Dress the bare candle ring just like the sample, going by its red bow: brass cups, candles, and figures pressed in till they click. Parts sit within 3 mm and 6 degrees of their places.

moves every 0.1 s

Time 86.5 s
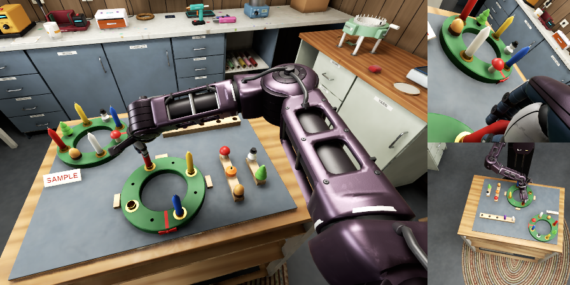C547 R448606344501600502438499578010t513526605i520548605m506551605r492536547l482535543e530550325 E480546

R500511498
hold
R499503499
Rm499492496
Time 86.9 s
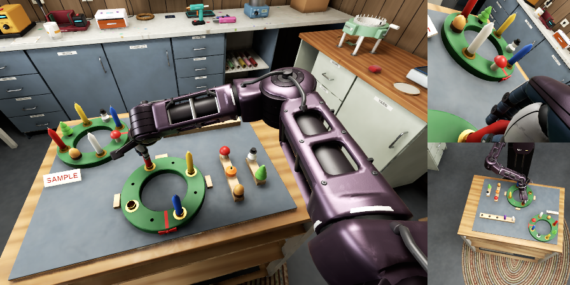C547 R448608344500600502438499578010t513526605i520548605m506551605r492536547l482535543e530551325 E480546

hold
hold
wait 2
R499502499
hold
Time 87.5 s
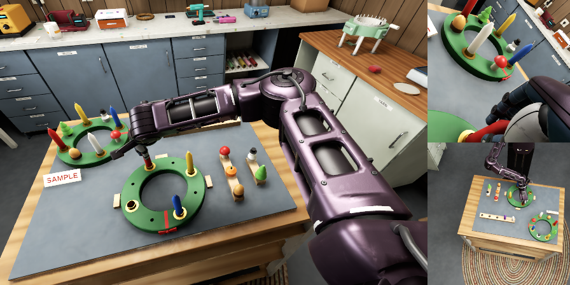C547 R448609344500600502438499578010t513526605i520548605m505551605r492536547l482535543e529552325 E480546

hold
Rt500512496m500491496
Rt500514496i499496499
Rt500515495i499495498m500490495
Rt500508498i500497499m499495498
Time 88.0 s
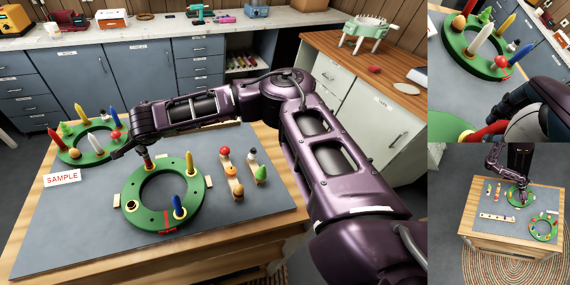C547 R448609344500600502438499578010t513527605i520548605m506551605r492536547l482535543e529552325 E480546

R500501499t500499500i500501500m499500500
Rt500498500i500503500m499502500
R500500499t500496500i500505500m500504500
R499495499t500490500i500513500m500511500r500500501l500500501e500492500
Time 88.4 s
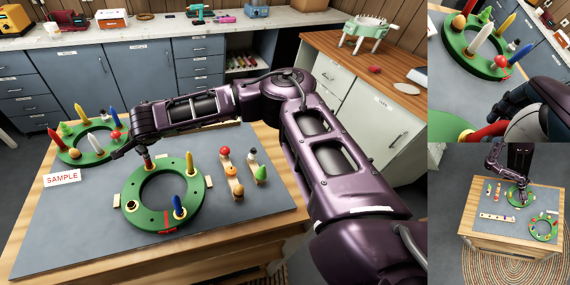C547 R448608344501600502438499578016t513523605i520551605m505554605r492536547l482535543e530552325 E480546

R499486499t500488500i500515500m501514500r500499504l500499503e500485499
R499477499t500492500i500511500m500509500r500499503
R500473499500501499500r500498505l501498504
R501470509500503500500r500500503l500499503
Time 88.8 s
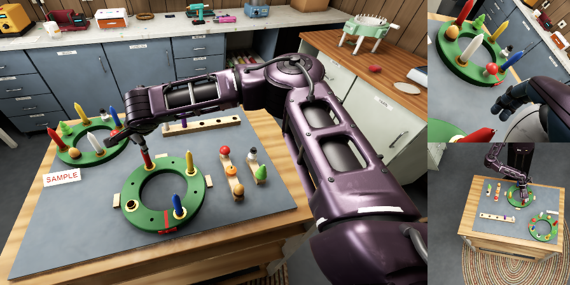C547 R448599344501600502439499579038t513514605i520564605m505565605r492534552l482533547e530545324 E480546

R503477523500506500500r500501503l500500502
R506487539499509500500r500500502l500500501
R507498551499511500500r500499502l500500501
R508505556499511501500r500499502l501499502e489506501
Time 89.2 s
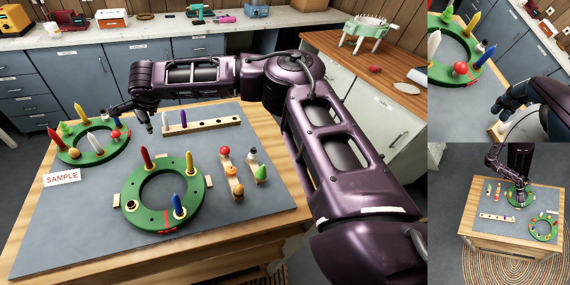C547 R451594360501600500449500586038t513514605i520564605m505565605r492534555l482533549e529544324 E480546

R508508557500512501500l500500501e484507500
R508507555501511501500
R508509552501510500500
R506510541501507500500
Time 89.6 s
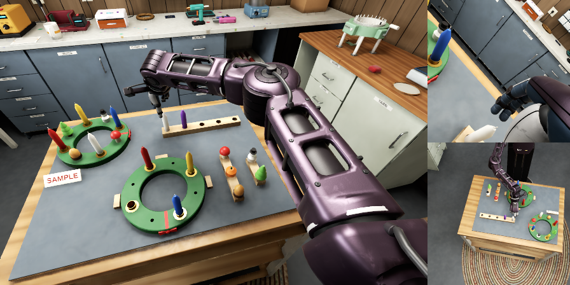C547 R454598382500600499461501592038t513514605i520564605m505565605r492534556l482533550e522549324 E480546

R503515524501505500500
R501514509
R500508502
hold
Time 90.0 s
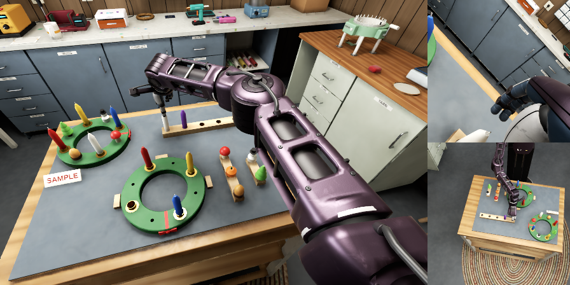C547 R455602387500600500464500593038t513514605i520564605m505565605r492534556l482533550e517553323 E480546

hold
hold
R499508497t500505500i500495500m500495500
R499514497
R500519497t500505500
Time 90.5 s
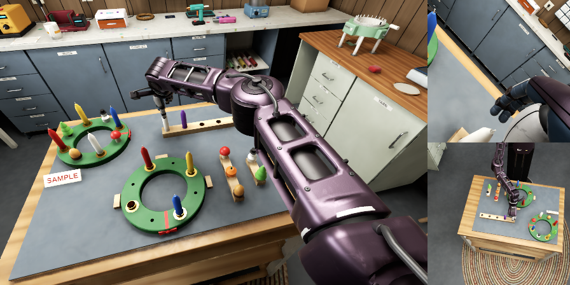C547 R455604386500600500464500593032t513517605i520561605m505561605r492534556l482533550e517554323 E480546

R500518498t500505499l501500500
R499518498t499500500
R499516499t499500500
R499510499
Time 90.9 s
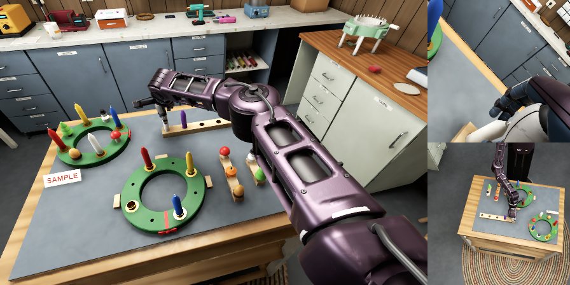C547 R455611386500600500464500593028t513519604i520559605m505560605r492534556l482533550e516558323 E480546

hold
hold
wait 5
Rt500505500i500495500m500495500
hold
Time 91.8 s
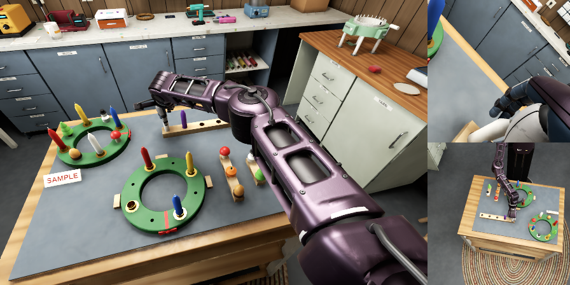C547 R455612386500600500464500593026t512520605i520559605m505559605r492534556l482533550e516559323 E480546

Rt500505500i500495500m500495500
Rt500505500i500495500m500495500
Rt500505500i500495500m500495500
Rt500505500i500495500m500495500
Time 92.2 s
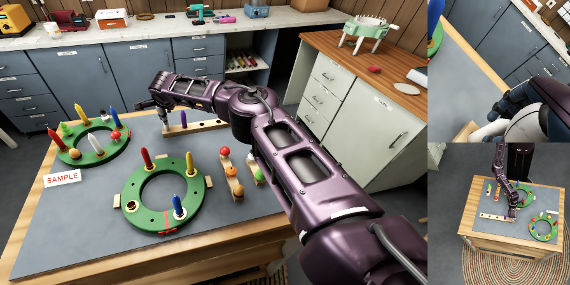C547 R455612386500600500464500593014t512526605i520552605m505553605r492534556l482533550e516559323 E480546

Rt500500499i500495500m501500500
hold
Rt501508498i499498499m500496498r500500499
Rt501515496i499496498m499493497r500500497l500500498
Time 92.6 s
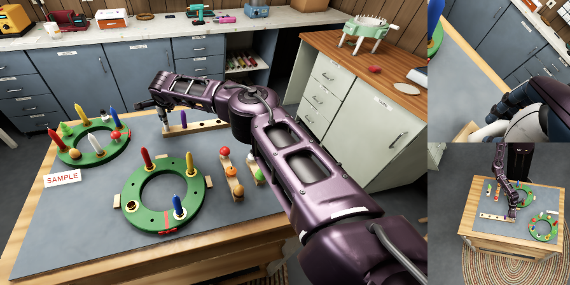C547 R455612386500600500464500593013t512525604i520549606m506553605r492534555l482533550e516559323 E480546

Ri499497498m499494498
Rt501512497i499496498
R500495498i499495498m500494498r500500498l500500498
R500487498m500493497r500500498
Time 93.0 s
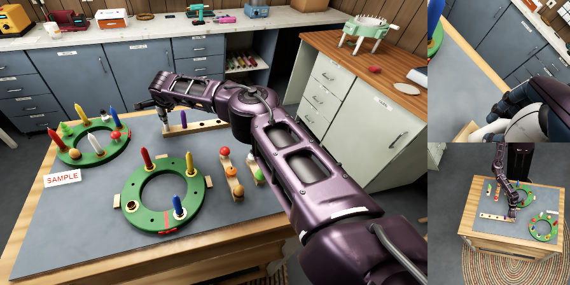C547 R455612386500600500464500593010t513528604i520549605m505553606r492534553l482533547e516559323 E480546

R499477497500499500500r500500498l501500498
R497470495500497500500
R492471484500495500500r500500498l500501498e508477501
R485479468500492500500
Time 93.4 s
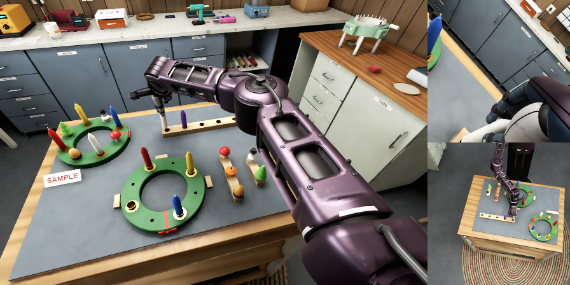C547 R454601384500600500461500592010t513528605i520549605m505552605r492534550l483533545e519553323 E480546

R480487454500489499500
R477493448500487500500t500512496r500501498l500501498
R477496446499485500500t500514495i499494498m500492497
R479497446499484500500t501515495m500491497e503491500
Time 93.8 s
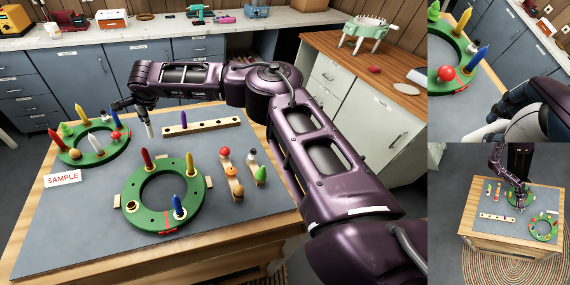C547 R445598365500600500446499584010t513528604i520549605m505552605r492535548l482535543e523548324 E480546

R483496444499484500500m500491496r499501499e505488499
R488496442500484500500i498494498
R494496440500484500500
R499496441500484500500
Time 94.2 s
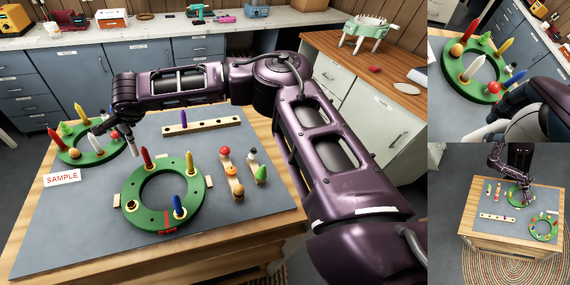C547 R441595343500600501429499570010t513528604i520549605m505552605r491535547l482535543e525544324 E480546

R503497442499485500500
R506497442499485499500e508492500
R507501444499487499500e505494500
R506508450499489500500e501498500
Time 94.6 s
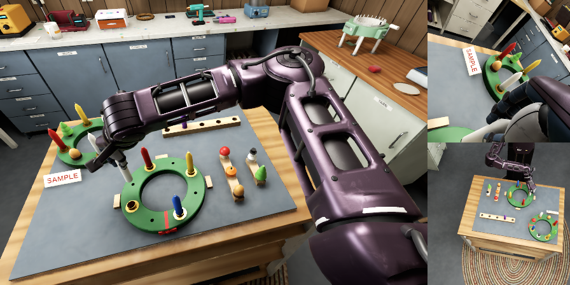C547 R443594321500600501417499555010t513528604i520549605m505552605r491535547l482535543e528542324 E480546

R504516462499492500500
R502519480
R500517492t500512496i499495499m500492497r500501499
R499509498500499500500t500510497i499496499m500493497
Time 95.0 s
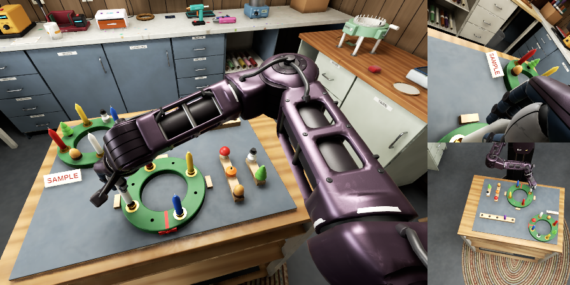C547 R444600311500600500413500549010t513528604i520549605m505552605r491536547l482535543e527546324 E480546

hold
hold
hold
R500504498
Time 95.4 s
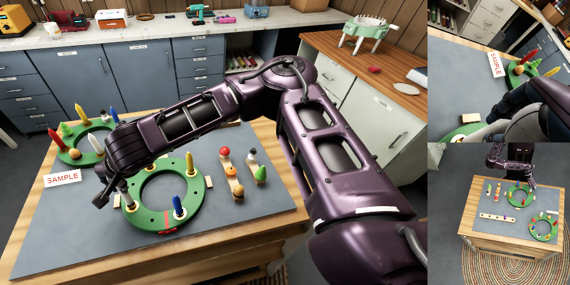C547 R444601311500600500413500549010t512527605i520549605m506552605r491536547l482535542e527546324 E480546

R500508498501500501500
R500509498
R499508498
R499508498
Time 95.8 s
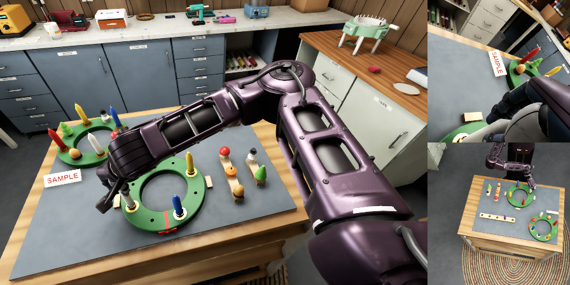C547 R444604311499600501413498549010t512527605i520549605m506552605r491536547l482535542e527548325 E480546

R499508499
R499508499
R499509499
R500511498
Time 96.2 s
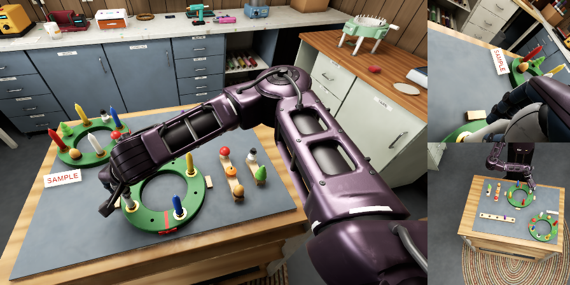C547 R444607311499600501413498549010t512527605i520549605m506552605r491536547l482535542e527551325 E480546

R500510499
R500507499
hold
hold
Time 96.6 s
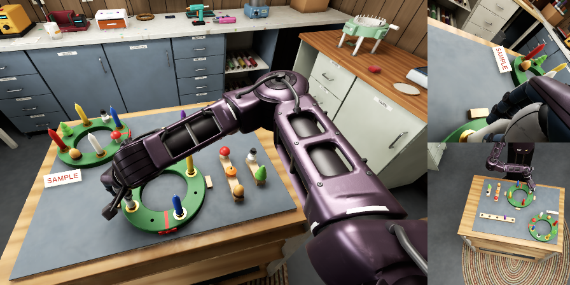C547 R444609311499600501413498549010t512527605i520549605m506552605r491536547l482535542e527553325 E480546

Rt500513496i499495498m499492497
Rt500514495m499491496
Rt500507498i500497499m500495498
R500501499t501500500i500501500m501500500
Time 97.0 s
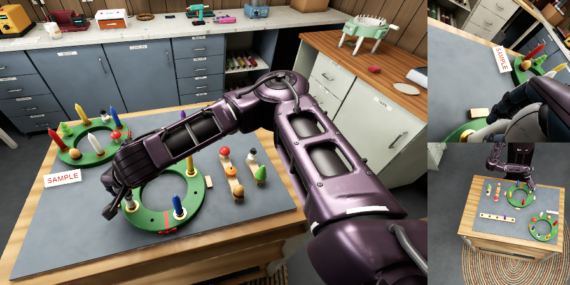C547 R444609311499600501413498549010t512527604i520548605m505552605r491536547l482535542e527553325 E480546

Rt500498500i500503500m501502500
R499500499t500496500i500505500m500504500
R499496499t500490500i501512500m500510500r500500501l500500501
R499487499t500489500i500512501m499511500r500497503l500498504e499486499
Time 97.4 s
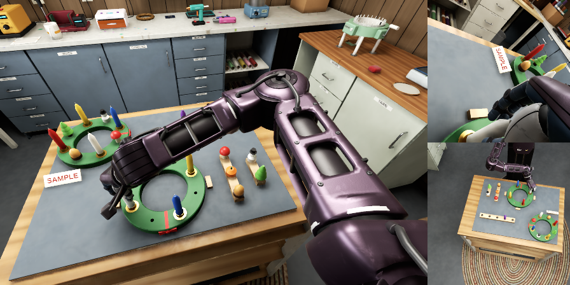C547 R444608311499600501413499549025t512521605i520557605m506559606r491536547l482535543e527552325 E480546

R500479499t501493500i500508500m500506500r500499504l500499503e502480499
R500473499501501500500r500498504l501498505e501478498
R507473500500503500500r500500505e508479498
R520476503500506500500m500499500l501499503e519480498
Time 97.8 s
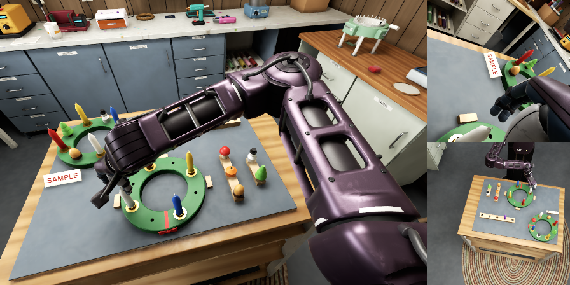C547 R446597311499600501414498551034t513516605i520562605m506563605r492534553l482533548e528545324 E480546

R535485507500509500500r500500503e534487499
R547496509500512500500l500500501e543494498
R553505510499513499500r500500501l500500501e548500496
R554508511499515499500r500500501e549502493
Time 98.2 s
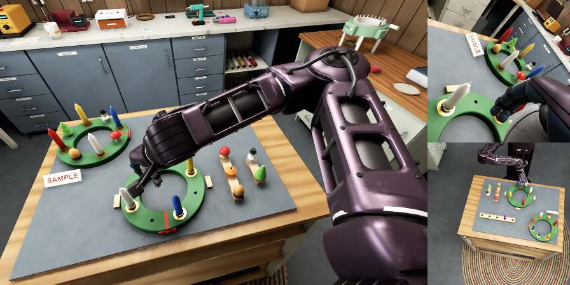C547 R465596315499600501423498564034t513516605i520562605m506563605r492534555l482532550e544542324 E480546

R553509512500516499500e550498490
R553509512500516499500e547493485
R553508515500517499500
R552508518499517499500
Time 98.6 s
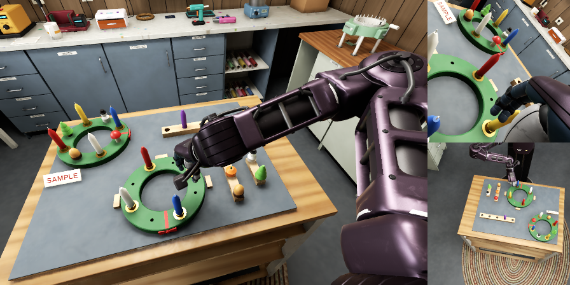C547 R486598321499600501440499580034t513516605i520562605m506563605r492534555l482532550e563542318 E480546

R550508523499517499500
R548509527500517499500
R546509530500517499500e536506476
R544508532500517499500
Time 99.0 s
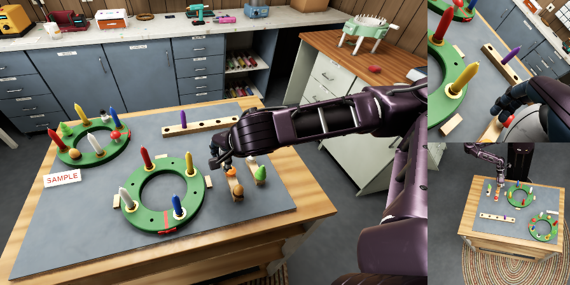C547 R505602332500600500460500592034t513516605i520562605m506563605r492534555l482532550e580547309 E480546

R543508534500516499500
R542508534500514499500
R541508534500513500500
R539508532500511500500
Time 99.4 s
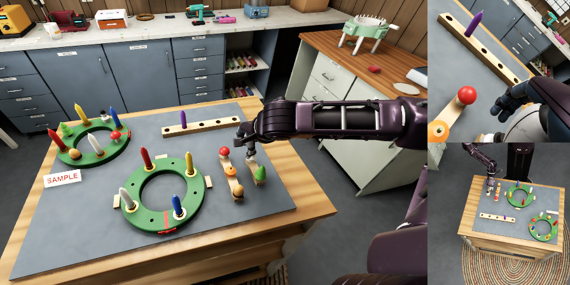C547 R522605346500600499478501598034t513516605i520562605m506563605r492534555l482532550e590550301 E480546

R530511524500508500500
R517514513501505499500
R506513505
R501508501
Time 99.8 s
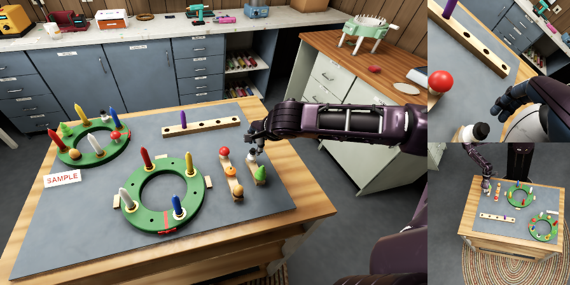C547 R529609351500600500484500599034t513516605i520562605m506563605r492534555l482532550e592552299 E480546

R499503500500500500500
R499501499
hold
R499501499t500501500m500499500
R497505500t500506499i500498500m500497499r500500499
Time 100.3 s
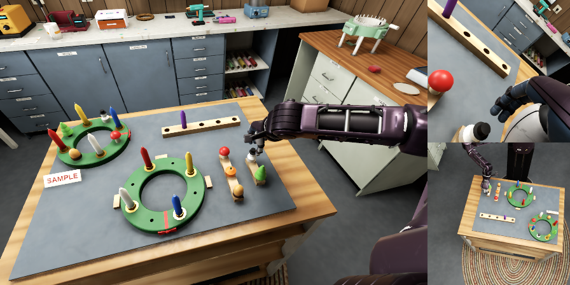C547 R529609351500600500484500599033t513516605i520562605m506562605r492534555l482532550e592552299 E480546

R495510500t500501500i500501500m500499500r500499500
R495514500i500499500r500500501
R497515500501500500500r500500501
R498514500
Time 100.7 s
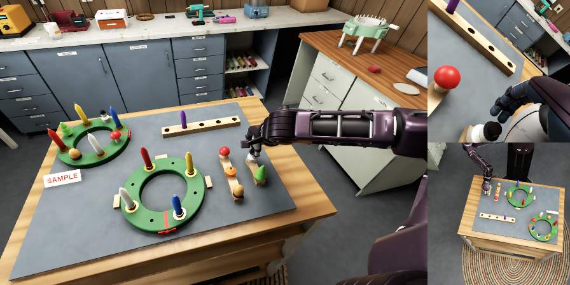C547 R527615352500600500484500599031t513517605i520561605m506561605r492534556l482532550e591553300 E480546

R499512499
hold
R499503499
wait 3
Rt500505500i500496500m500495500
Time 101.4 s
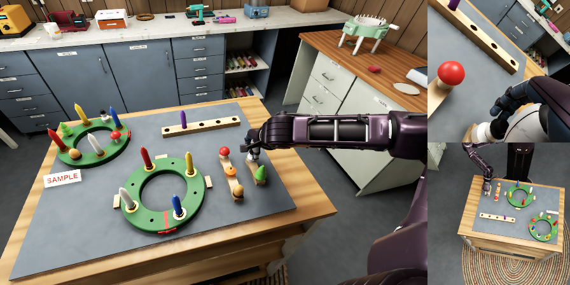C547 R527617352500600500484500599031t513517605i520561605m506561605r492534556l482532550e590555301 E480546

hold
Rt500505500i500496500m500495500
Rt500505500i500496500m500494500
Rt500504500i500496500m500495500
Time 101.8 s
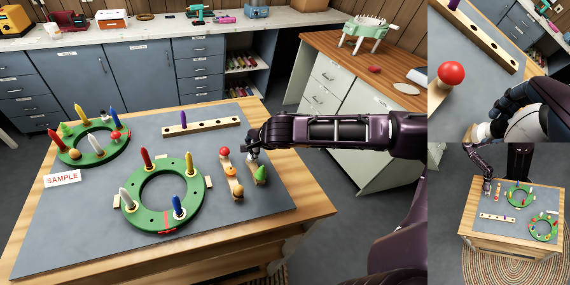C547 R527617352500600500484500599020t513523605i520556605m506555605r492534556l482532550e590555301 E480546

Rt500504500i500496500m500494500
Rt499500500i500496500m500499500
Ri500496500
Ri500495500
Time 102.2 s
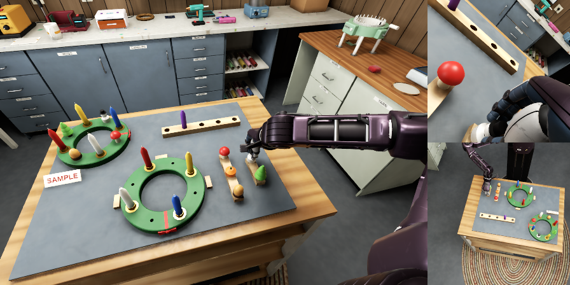C547 R527617352500600500484500599016t513524605i520552605m506553606r492534556l482532550e590555301 E480546

Ri500495500
Ri500497500
Rt501511497i499497499m499494498r500500499
Rt502518495i498495498m499492497r500500497l501500498
